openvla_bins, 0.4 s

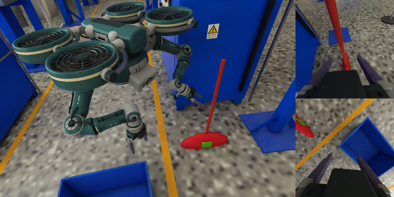R -41 225 812, 9 74 66, -65 55 -53, 80. L 343 18 1065, 80 44 41, 0 68 -73, 80. Camera 1251, -9 -74 -66

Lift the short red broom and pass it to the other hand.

128 128 128 128 128 128 255 133 127 134 125 128 117 255
